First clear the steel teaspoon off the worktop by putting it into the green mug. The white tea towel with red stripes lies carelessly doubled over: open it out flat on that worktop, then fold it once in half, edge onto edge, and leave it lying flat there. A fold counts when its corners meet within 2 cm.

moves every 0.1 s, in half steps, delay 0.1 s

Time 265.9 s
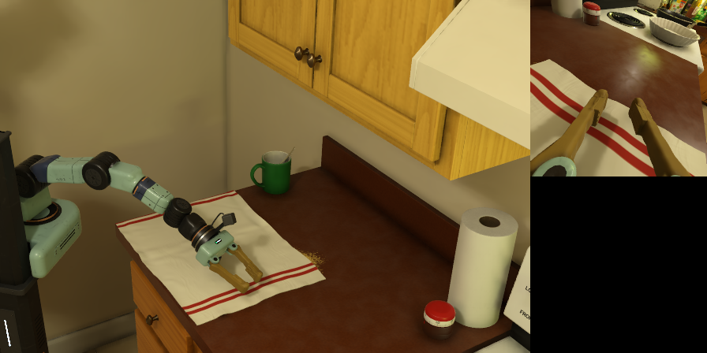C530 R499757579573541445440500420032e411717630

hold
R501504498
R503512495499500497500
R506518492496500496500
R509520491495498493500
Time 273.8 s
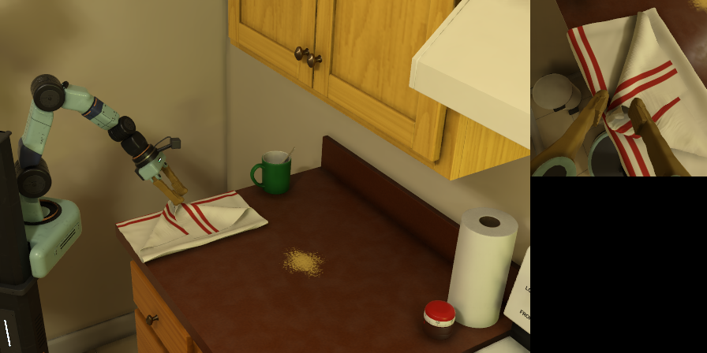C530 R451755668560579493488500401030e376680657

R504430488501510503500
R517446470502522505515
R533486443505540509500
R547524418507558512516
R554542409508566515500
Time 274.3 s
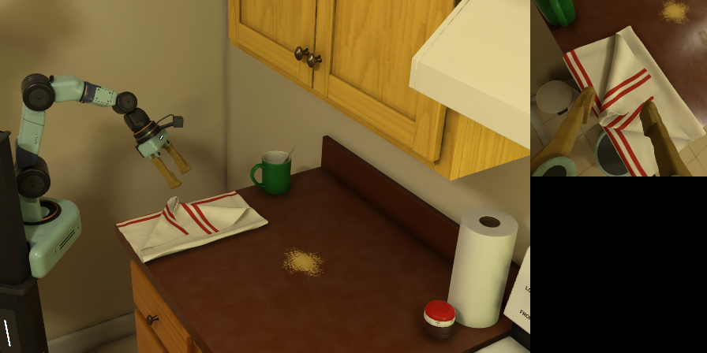C530 R454740662555582485472502404064e374679655

R554544409508566515517
R552542412507564512500
R548540417506560510507
R537542434505548507500
R526548452502534505500
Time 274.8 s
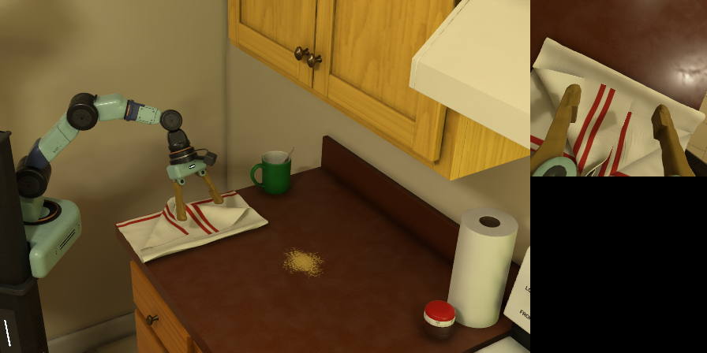C530 R468751639528590468423501436099e400693654

R513550473501518503500
R505548489500508500500
R502532496
hold
hold
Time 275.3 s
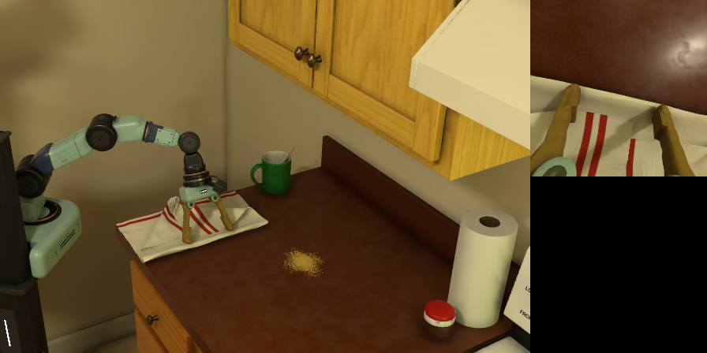C530 R471763632520592466414500449099e409703652

R500500500
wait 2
R500502500
hold
R500504500
R500506500
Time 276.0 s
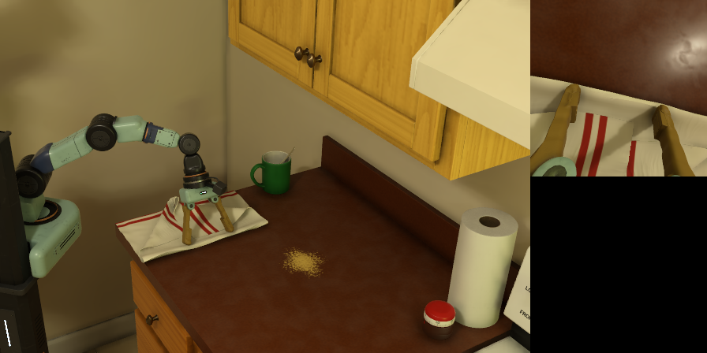C530 R471764632520592465414500449099e409702652

R495506511
R484504528
R476504539498500499500
R473504545
R474504548
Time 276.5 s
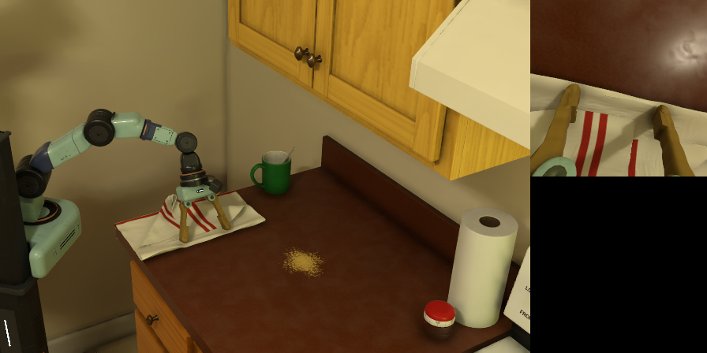C530 R468764637521591465414500449100e407699654

R474504548
R473504549
R473506549
R472504548
R472504547
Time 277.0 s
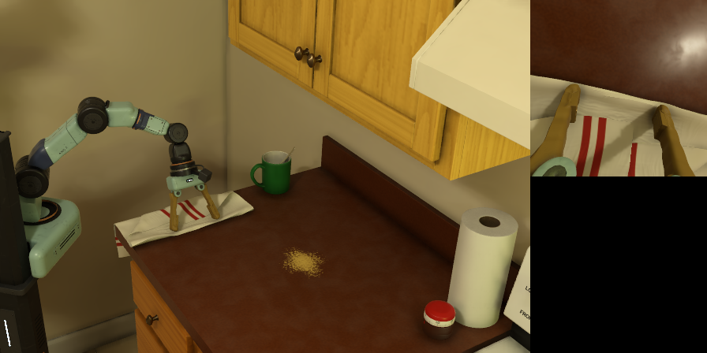C530 R461764649521591464414500449100e402695660

R474506548
R474504548
R476504544
R479506539
R485504526
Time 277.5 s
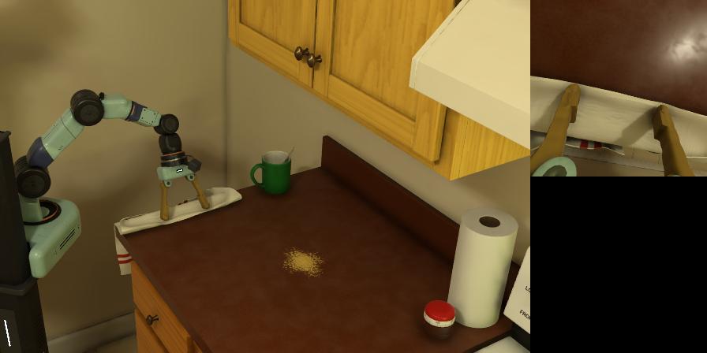C530 R454764661521591464414500449100e398692665

R495504511502500501500
hold
hold
hold
hold
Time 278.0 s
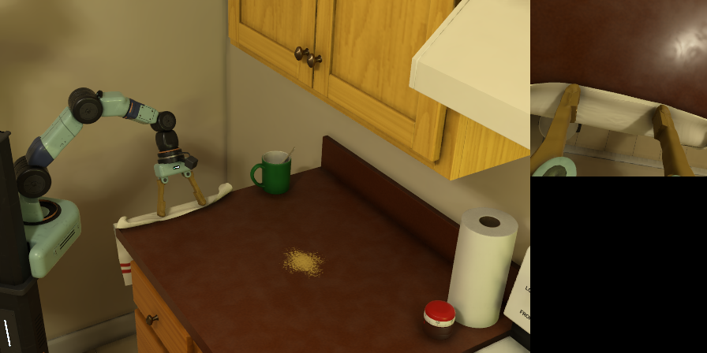C530 R452764664521591465414500449100e397692666

hold
hold
hold
hold
hold
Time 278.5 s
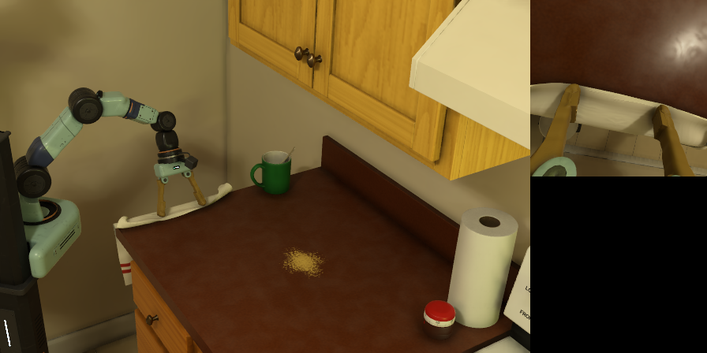C530 R452764664521591465414500449100e397692666

hold
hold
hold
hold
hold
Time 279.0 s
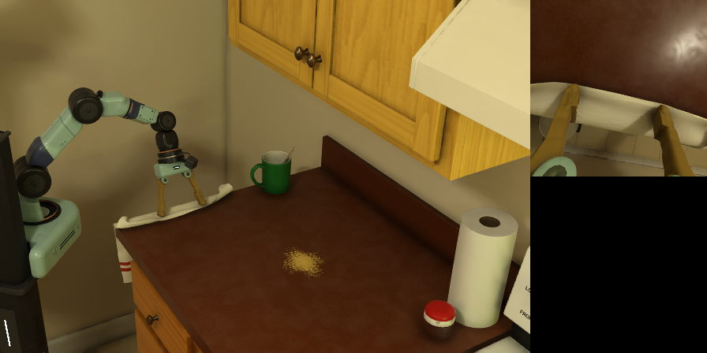C530 R452764664521591465414500449100e397692666

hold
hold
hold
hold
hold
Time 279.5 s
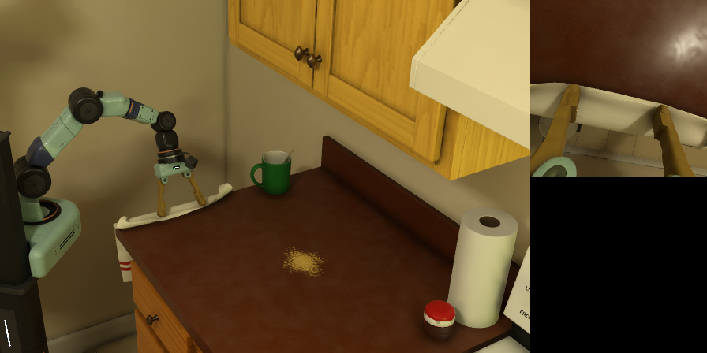C530 R452764664521591465414500449100e397692666

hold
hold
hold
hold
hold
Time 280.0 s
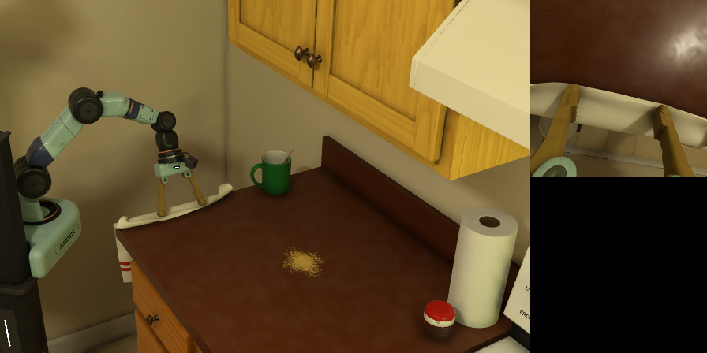C530 R452764664521591465414500449100e397692666

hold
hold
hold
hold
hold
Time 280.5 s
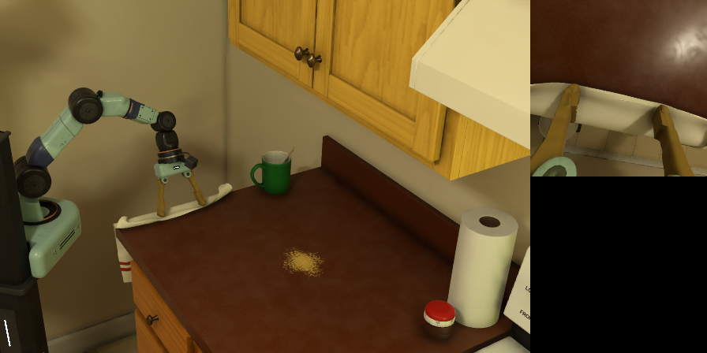C530 R452764664521591465414500449100e397692666

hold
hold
R506504492
R517504475
R527504460
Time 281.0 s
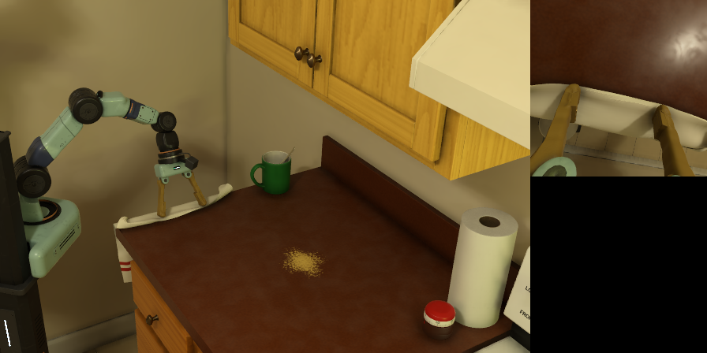C530 R453764663521591465414500449100e397692666

R531504451
R533504447500500500500
R533504447
R532504449
R532504449
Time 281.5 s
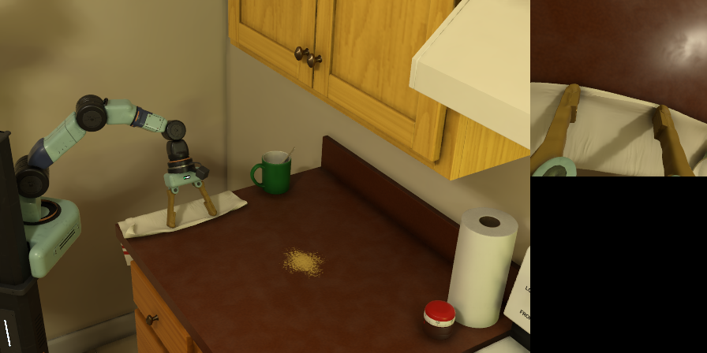C530 R460765651520592465414500449100e401694661

R533504447
R534504445
R533504447
R533504447
R533504447496500498500
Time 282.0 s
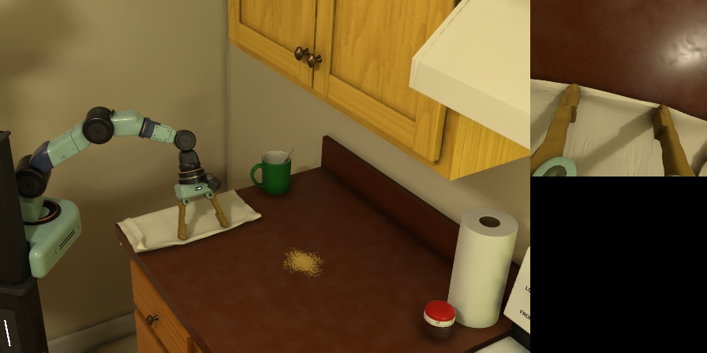C530 R469765637520592466414500449100e406699655

R533504447495500497500
R533504447492500494500
R534504445487500491500
R535504444481500488500
R536504444478500487500
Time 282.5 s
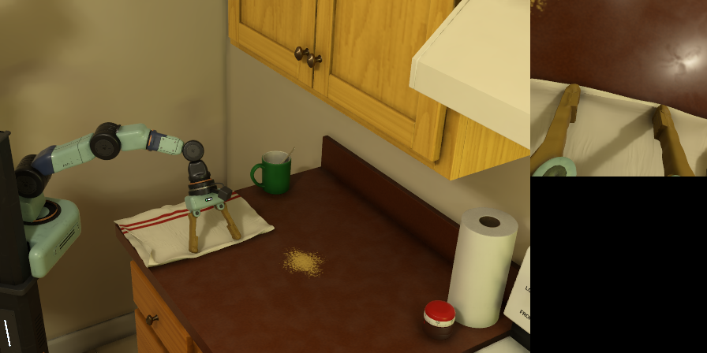C530 R477764623524588459414500449100e412707650

R536504444474500485500
R536502444470500483500
R536502446469500482500
R535504448469500482500
R530502452467500481500
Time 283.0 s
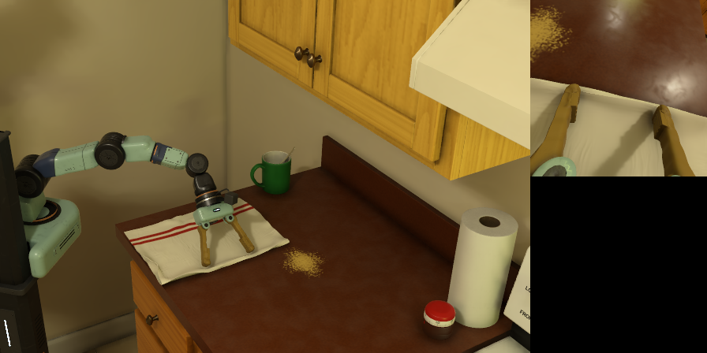C530 R485764609536571439414500449100e414713649

R525502459467500481500
R524504465469500482500
R522502469469500482500
R520502470469498482500
R518502473474498485500
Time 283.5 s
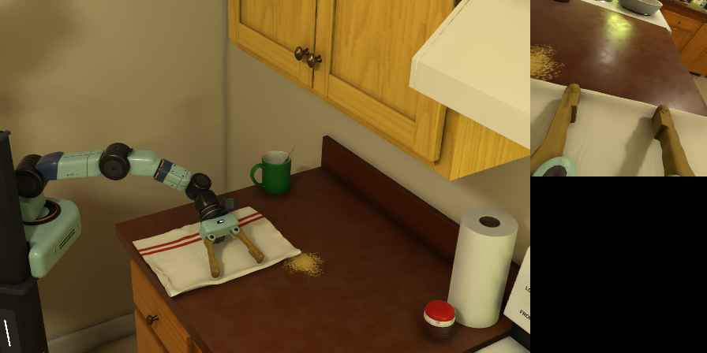C530 R491763600545543422414500450100e416720648

R512504481483500489500
R506504492491500496500
R504504497496500498500
hold
hold
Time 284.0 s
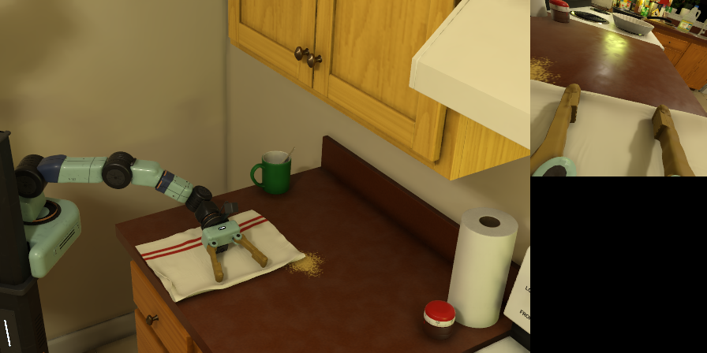C530 R493762597548531418414500449100e417726648

R502476501503502499490
R500454504507504495490
R494450513515512483460
R487458522528520471460
R487466531536526464460
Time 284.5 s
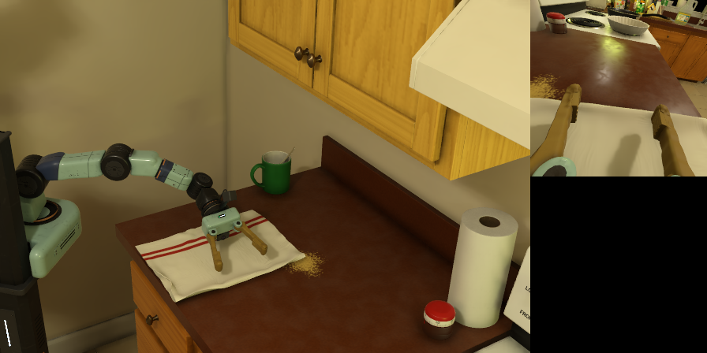C530 R492754599546534418411512455090e416721649

R485472535540530460468
R484476537543532459500
R483478539545532460500
R483478539545532460500
R484476537544534461500
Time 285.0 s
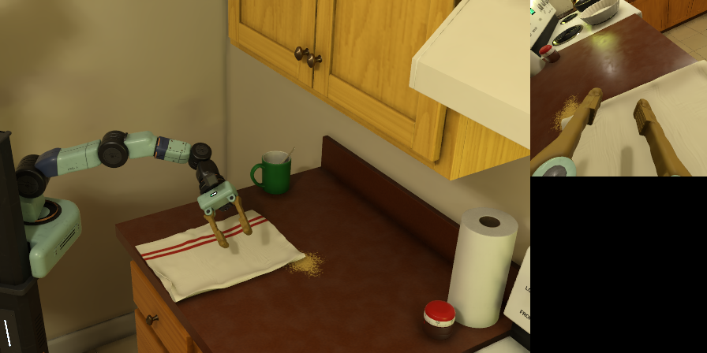C530 R488747609539550423417556494046e414714653

R483476539545534462500
R483478539545532462500
R483476539546532465500
R483476539548534466500
R484476541549534469500
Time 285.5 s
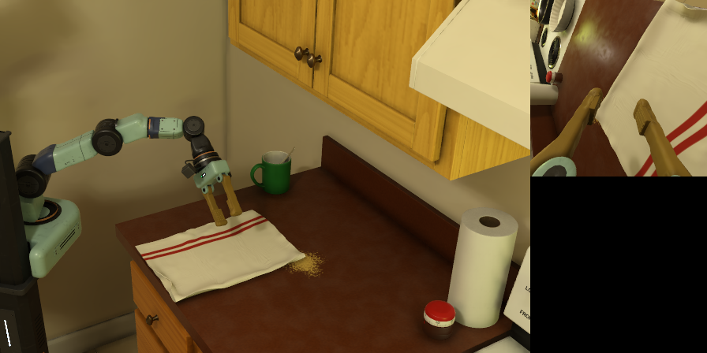C530 R484740619538568437446572545046e411707654

R486476542549534469500
R486476542551534469500
R484474541552532472500
R483472543553532475500
R483474543554532476500
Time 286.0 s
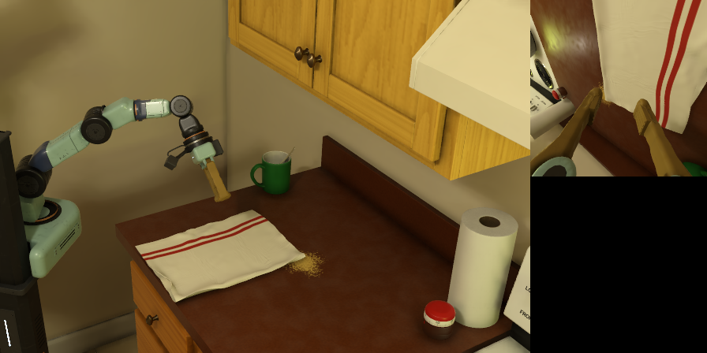C530 R480733631543581460486550586046e406698653

R485474544555532478500
R487474545556530481500
R493484546557530484500
R497494546559530485500
R505504545559532489500
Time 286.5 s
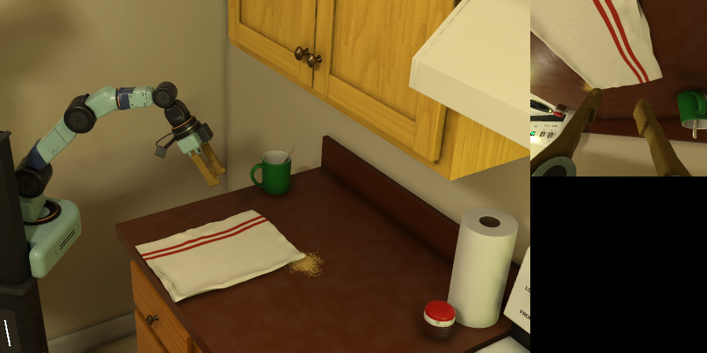C530 R477727643551585491519499598046e398690651

R510510543557534493500
R514512543556536494500
R513512542557538497500
R511512541555538501500
R512512539555538502500
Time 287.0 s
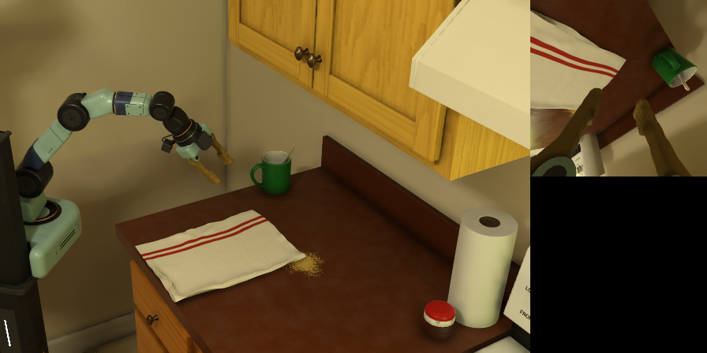C530 R479730655557580517549450572046e395688649

R512512539555538505500
R511510537555538507500
R511510537554538509500
R511510537553540511500
R511512537552540512500
